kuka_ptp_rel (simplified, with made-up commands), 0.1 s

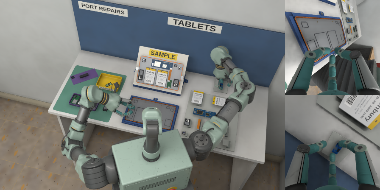R joints 92 62 -98 66 118 -115 -17, 491 -590 33, -14 -24 -96, 49 83 -28, 38, tips 0 -26 147, 24 14 146, -23 13 147. L joints 46 16 -29 108 -132 118 -74, 432 -27 98, -17 -78 -60, -13 -59 80, 14, tips 0 15 147, 13 -7 146, -13 -8 147. Torso joints 257. Base. Camera -535 202 1499, 58 -18 -79, -28 -96 0

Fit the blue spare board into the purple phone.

R: PTP_REL {A1 -0.09, A2 -0.03, A3 0.01, A4 0.00, A5 -0.06, A6 0.10, A7 -0.01}
R: GRIP(26.9)
R: SET_thumb({thumb_x 0.0, thumb_y 1.8, thumb_z -0.6})
R: SET_index({index_x -1.9, index_y -1.1, index_z -0.6})
R: SET_middle({middle_x 2.2, middle_y -1.0, middle_z -0.4})
L: GRIP(13.6)
